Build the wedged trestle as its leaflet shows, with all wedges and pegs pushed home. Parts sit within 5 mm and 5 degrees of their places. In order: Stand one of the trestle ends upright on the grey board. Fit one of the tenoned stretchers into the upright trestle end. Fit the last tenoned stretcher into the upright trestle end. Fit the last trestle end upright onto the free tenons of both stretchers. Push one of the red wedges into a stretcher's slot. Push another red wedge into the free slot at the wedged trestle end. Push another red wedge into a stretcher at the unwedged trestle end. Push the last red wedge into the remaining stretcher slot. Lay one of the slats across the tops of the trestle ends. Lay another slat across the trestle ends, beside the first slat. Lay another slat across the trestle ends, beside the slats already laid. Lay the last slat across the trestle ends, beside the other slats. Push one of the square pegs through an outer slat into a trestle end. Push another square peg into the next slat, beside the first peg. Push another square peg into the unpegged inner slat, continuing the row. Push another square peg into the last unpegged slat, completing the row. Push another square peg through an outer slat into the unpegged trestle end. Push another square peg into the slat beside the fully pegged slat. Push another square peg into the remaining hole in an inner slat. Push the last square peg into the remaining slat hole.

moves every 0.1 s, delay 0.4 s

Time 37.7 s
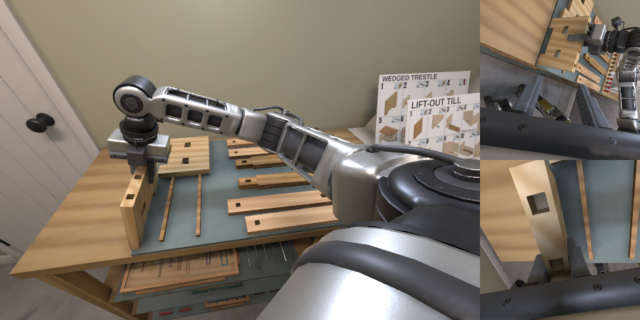C540 R436584328475597496596525514022e519554335 L403536277543573554576439523050e381525181

R497500500e493491498
R500501500500500500500e501496501
Re502498501
hold
hold
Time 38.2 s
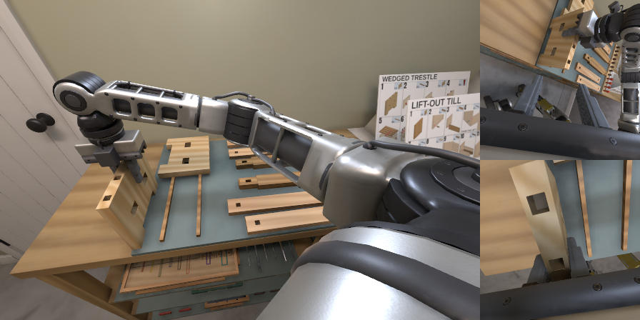C540 R430584327500600500599500515022e500544330 L403536277543573554576438523050e381525181

R500500500
R500502500499500500522
hold
hold
hold
R500497500
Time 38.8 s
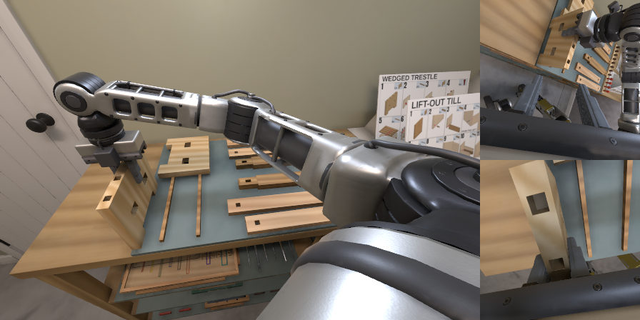C540 R430584327500600499599500515022e501544330 L403536277543573554576438523050e381525181

R500479500e497485501
R501460500e497470502
R504457499500497500500e501464503 Le500501499
R508465499500493500500e506467504
R514477498500489500500e512476506
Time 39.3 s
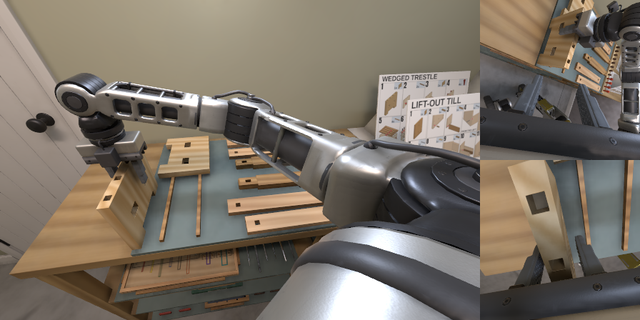C540 R430584327500600499599500515044e501544330 L403536277543573554575438523050e381525181

R519486496500487500500e518482508
R525494494500485500500e524488510
R529498493500483500497e527495511
R532502493500481499500e526501510
R533504493499481499496
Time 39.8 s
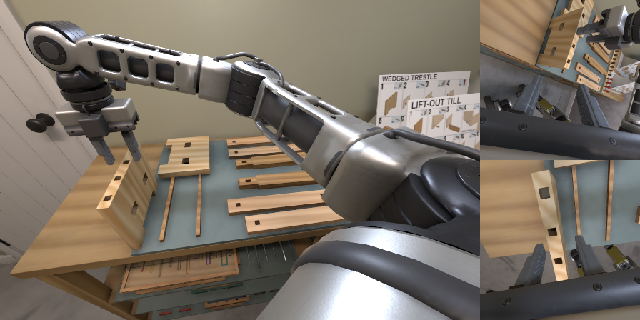C540 R433566326500600499597500525044e503528332 L403536277543573554575438523050e381525181

R533506492499482500500
R533508492500482500496
R533510492500482500500
R533512492500482499495
R532515493500481499500
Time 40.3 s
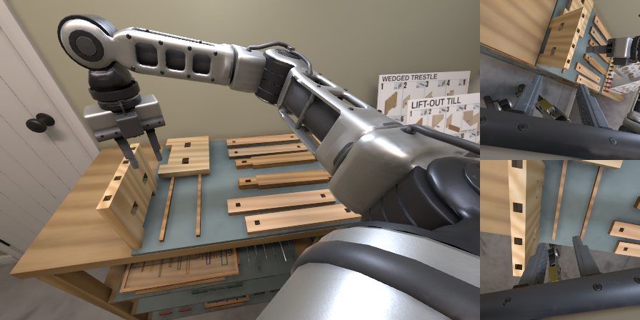C540 R451565322500600499582500557037e521527339 L403536277543573554575438523050e381525181

R531517493499481500496
R530520493499482500500
R528522494500482500496
R527524494500482499500
R527525494500482499500
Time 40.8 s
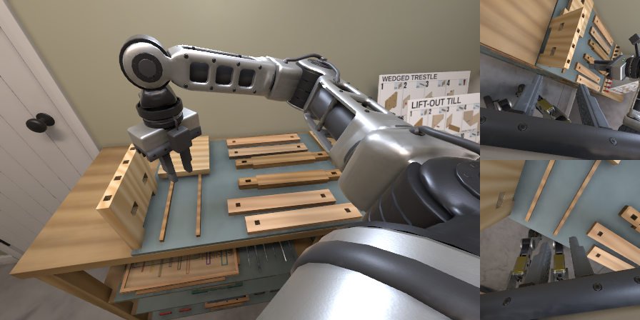C540 R467571318500600500560500580028e534531341 L403536277543572554575438523050e381525181

R527527494500482500500
R526528494500482500500
R524529494500481500500
R522530495500481500500e525505493
R519534496500482500500
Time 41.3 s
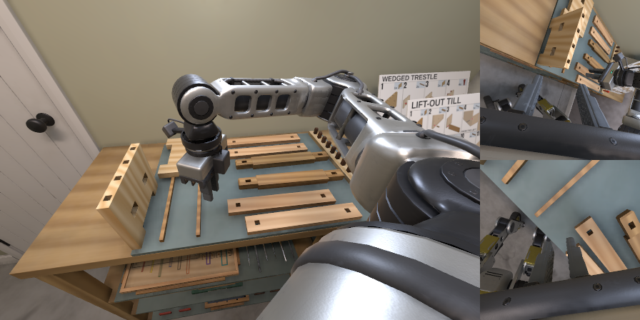C540 R483583315501600500529500596020e549537340 L403536277543573554575438523050e381525181

R516535497500484500500
R510525498500490500500
R503511499500496500500
hold
hold
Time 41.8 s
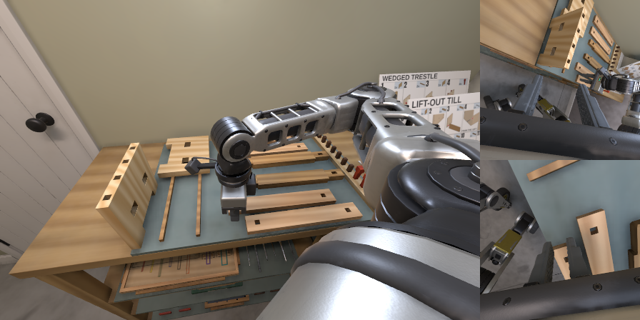C540 R495599312500600500494500600020e563541336 L403536277543573554575438523050e381525181

hold
R500506500
R500512500500501500500
R503512501
R506508501
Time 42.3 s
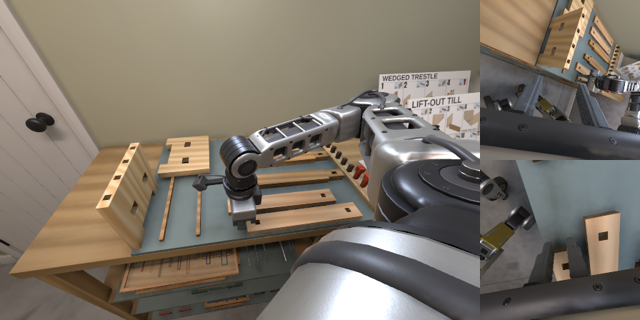C540 R498606311500600500485500599020e565543335 L403536277543573554576438523050e381525181

R506504501
R504502501
R503501501
hold
hold
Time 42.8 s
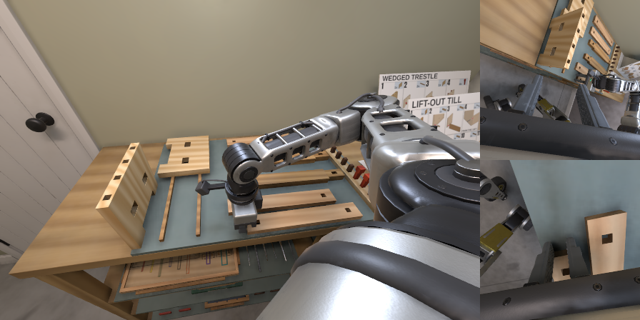C540 R499611311500600500486500599020e566545334 L403536277543573554576438523050e381525181

hold
R499488499499500500500 L511509517496502504500
R500477500 L521519534492504509500
R511472512 L525522541489506512500
R525473524500500500508 L524519539488506513500
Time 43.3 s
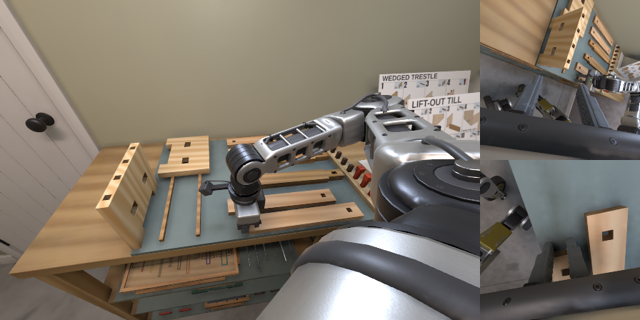C540 R500611312500600500486500599020e568544334 L403536277543573554575438523050e381525181

R534480531 L523517537488506513500
R539489534500501500515 L523518537489506513500
R540495535 L522519537489506513500e524485556
R540497535500501500511 L521520536488506513500
R540499536 L521520535488506513500
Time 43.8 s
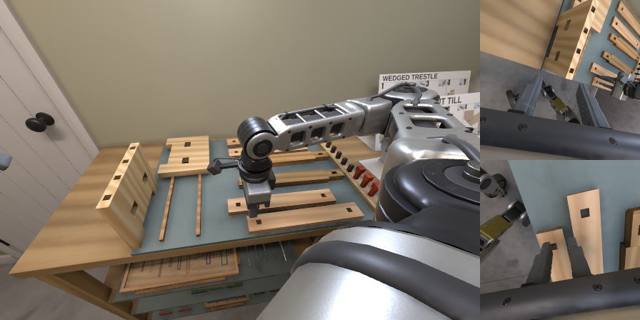C540 R507599318500600500486500599028e576539330 L414545295532587536587458524050e382520204

R539500536500500500505 L520523534489506512500
R540502536 L518529530489506512500
R539506535501501500500e512498485 L514533524490505511500
R537514532 L508523515494503507500
R532520528 L503510505
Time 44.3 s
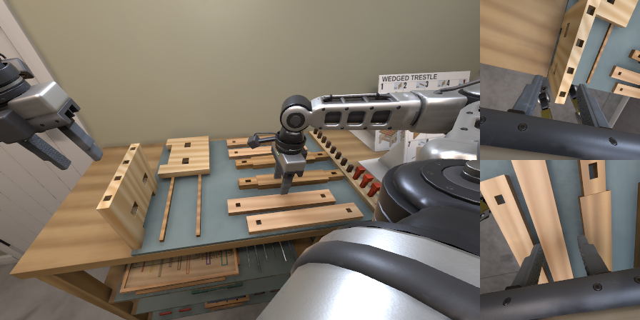C540 R529597338500600499487501599055e595532314 L425556314513598512597485520050e396514236

R519516516
R505508505
L500500500
R500501500
hold
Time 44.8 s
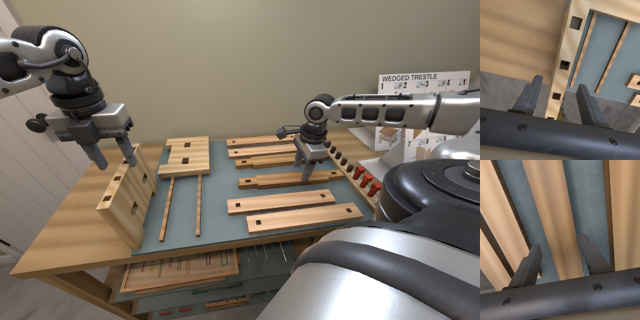C540 R548604354500600499488501599055e600530307 L430568323500600500599500515050e413518253

hold
R500511499
R500520498
R500517499500500499500
R500507500
R500502500
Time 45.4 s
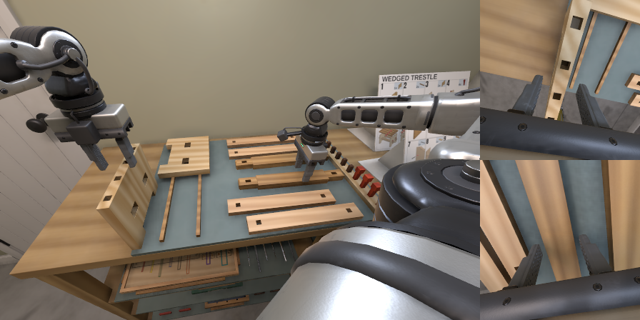C540 R548607355500600500488500599055e599531308 L430568323500600500599500515050e413518253

hold
hold
R500500500500500500479
hold
hold
hold
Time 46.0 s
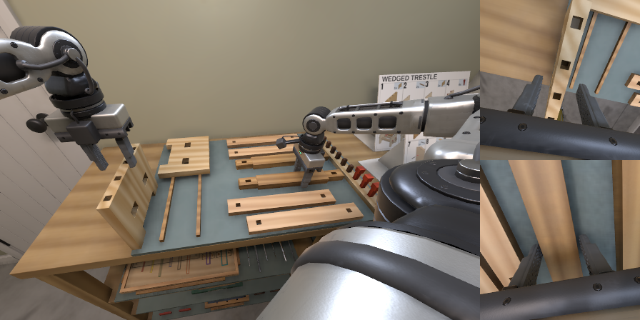C540 R548611355501600500488500599055e598531309 L430568323500600500599500515050e413518253

R500498500 L500501500
R499490500 L501507501
R496480500 L501514501
R483472497 L501525500
R468468495500499501500 L500533500
R457473493 L499537500
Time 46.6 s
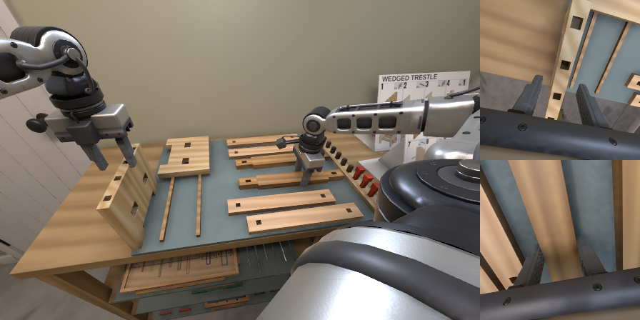C540 R549611354501600500488500599045e599531309 L430568323500600500599500515050e413518253

R454481492 L499535500
R452486492500499500500 L500523500
R451487492 L500510500500500501460
R450489492
R450490492500499501500
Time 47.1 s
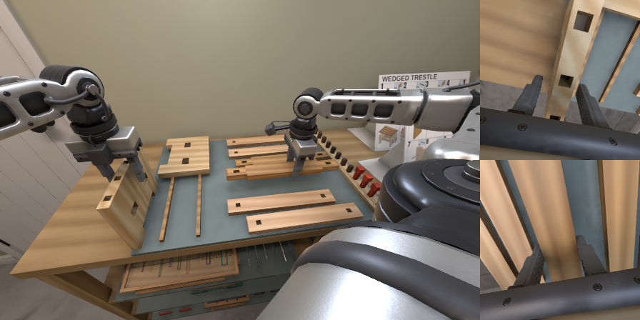C540 R537598353500600500487500599045e596532313 L431582323500600500599500515050e412525254

R450492492e460503526
R450495492500499500500
R450500492
R454505492
R470505495
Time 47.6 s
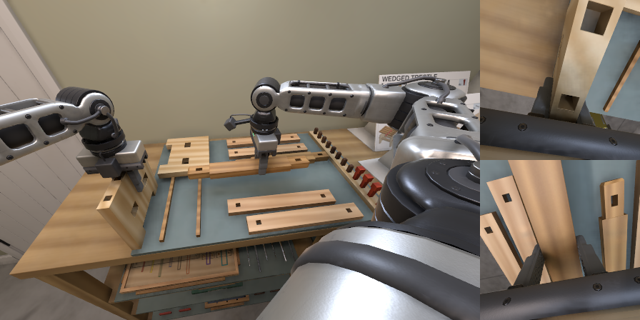C540 R507591348501600500486500599045e574536331 L431588323500600500599500515022e412528254

R488502498
hold
R501500500
hold
hold
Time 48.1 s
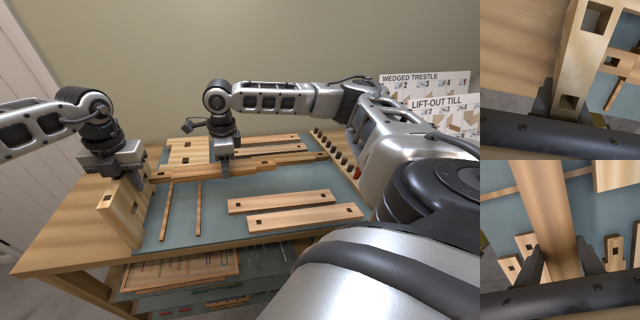C540 R486592344501600500485500599045e557538338 L431588323500600500599500515022e412528254

R498500500499499501500
R494501499
R491501498500500501500
R488500498
R482499497
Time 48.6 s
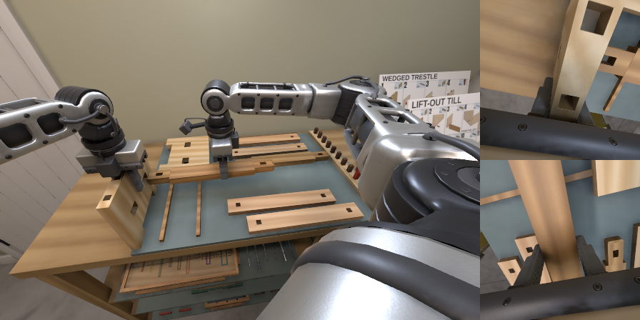C540 R485592344501600500485500599045e557538338 L431588323500600500599500515022e412528254

R476499496
R473499496
R474499496
R480498497
R487498498
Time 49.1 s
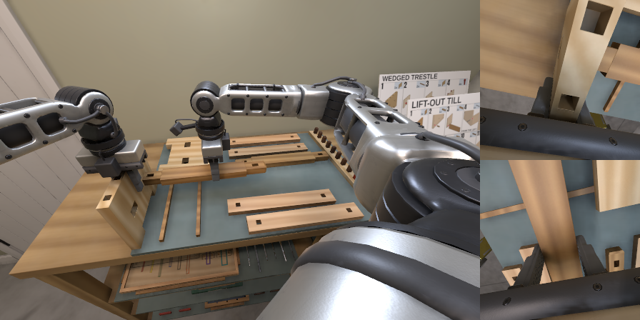C540 R478593343500600500485500599045e552539339 L430588323499600500599501515022e412528254

R494499499
hold
hold
R500502499499500503500
R500505499499500504510
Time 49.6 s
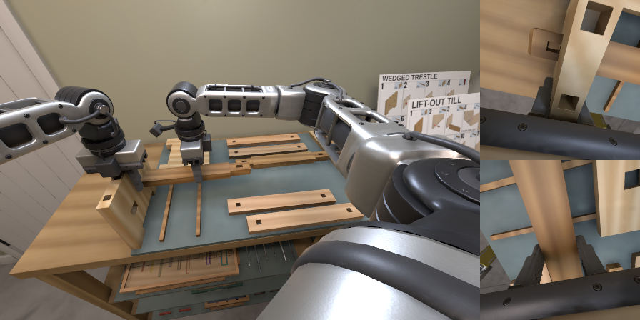C540 R468592342500600500485500599045e540540340 L430588323499600500599501515022e412528254

R500504500
R500501500500500501500
hold
R500498500
R501489500
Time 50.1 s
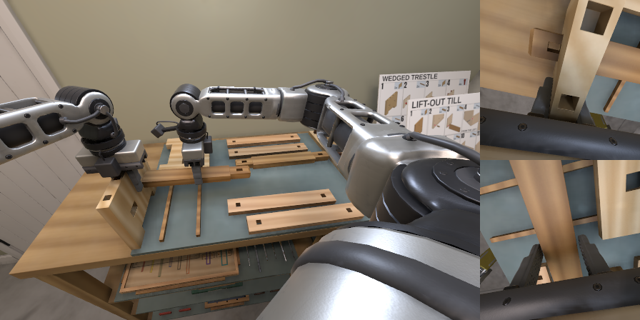C540 R468594341496600499485500599055e542541340 L430588323498600500599502515022e412528254

R505479502e504487501
R520477510
R535482517
R544492521 L501500500500500499500
R547500523500500499500
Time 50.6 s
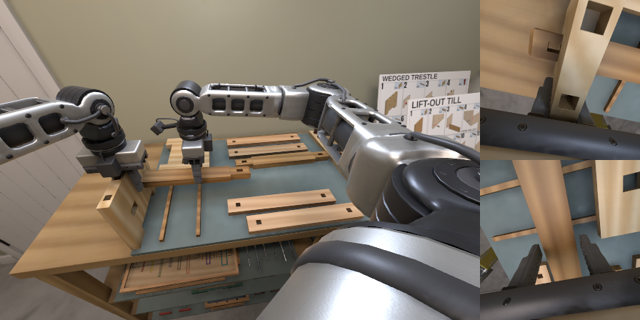C540 R468589342496600499485500599055e543538341 L430588323499600500599501515022e412527254

R547506523
R547508523500500499500
R547508523500500499500
R546508523e531494485
R546509523501500499500e527494485
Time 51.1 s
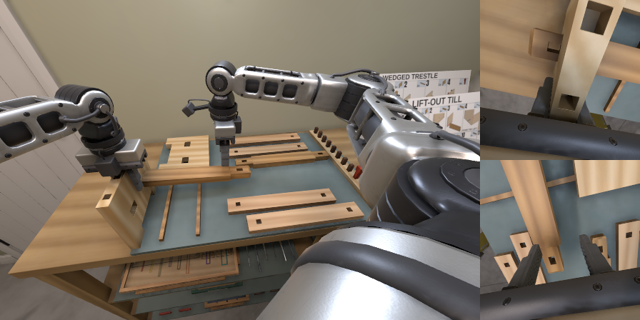C540 R488584352496600499485500599055e559536338 L430587323499600500599501515022e412527254

R546509523
R546511523500500499500
R546511523500500499500
R545513522
R544515522501501499500
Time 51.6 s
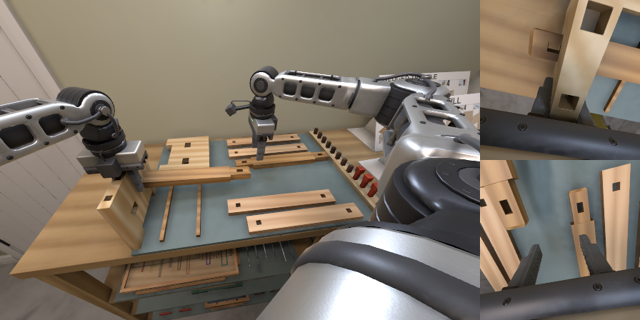C540 R516591365498600500484500599055e579535328 L430588323499600500599501515022e412528254

R540523520
R534528517
R520521510
R506509503
hold
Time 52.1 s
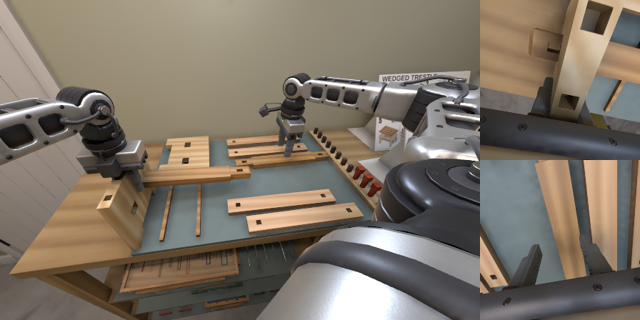C540 R538597377499600500485500599055e586535323 L430588323499600500599501515022e412528254

hold
hold
R500511499500500499500
R500521499
R500518499500500499500
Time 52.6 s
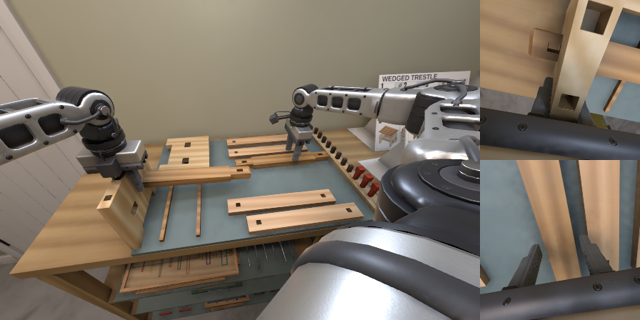C540 R546605380499600500485500599055e587536322 L431588323499600500599501515022e412528254

R500507500
R500502500
hold
hold
R499500500500500500478
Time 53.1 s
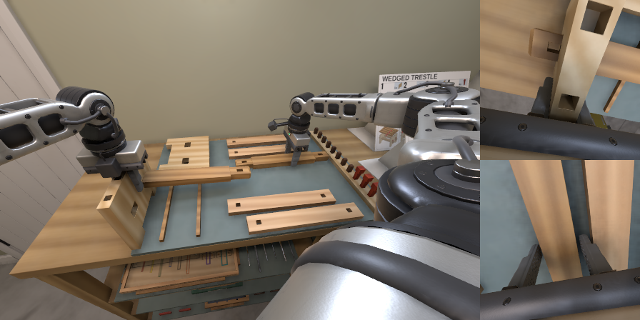C540 R545611380501600500485500599055e586537323 L431588323499600500599501515022e412528254

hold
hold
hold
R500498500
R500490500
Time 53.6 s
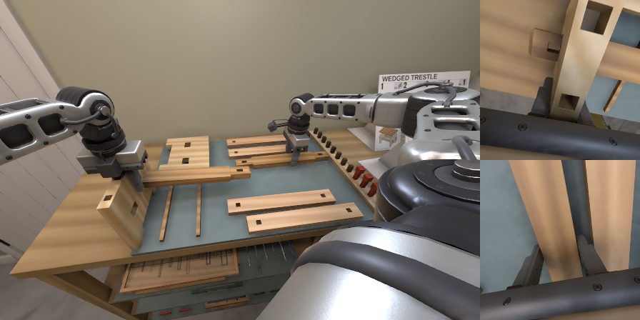C540 R545611380501600500485500599045e586537323 L431588323499600500599501515022e412528254

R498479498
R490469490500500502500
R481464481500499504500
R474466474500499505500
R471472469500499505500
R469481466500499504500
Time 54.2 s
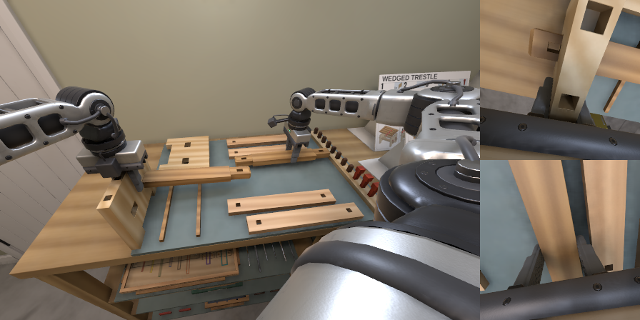C540 R544604378500600500485500599045e587535322 L430588323499600501599501515022e411528254

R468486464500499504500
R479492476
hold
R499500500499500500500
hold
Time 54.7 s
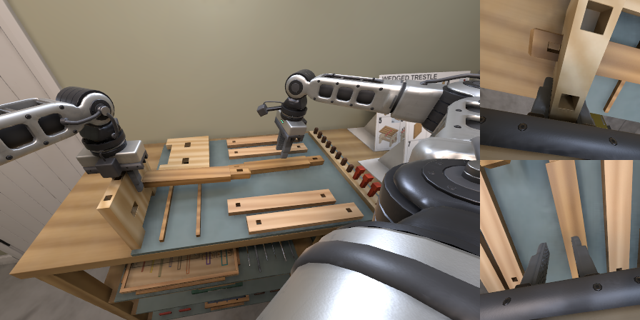C540 R528590361492600502483497599033e591533318 L431588323499600501599501515022e412528254

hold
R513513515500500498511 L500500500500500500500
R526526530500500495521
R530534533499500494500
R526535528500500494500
